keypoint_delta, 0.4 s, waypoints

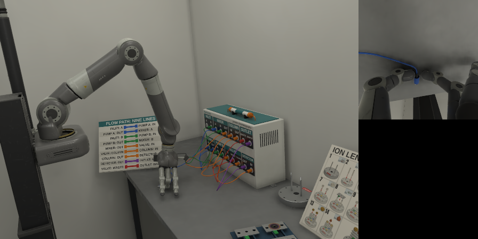R -138 684 1448, -16 98 -10, 16 -7 -98, 13, tips 0 -20 157, 30 125 157, 0 17 160, -30 125 157. Base. Camera 689, -3 25 97, 99 11 0

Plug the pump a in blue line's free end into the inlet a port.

R500502500501499493499500507t500504501i500500500m500496500r500500500 B500500500
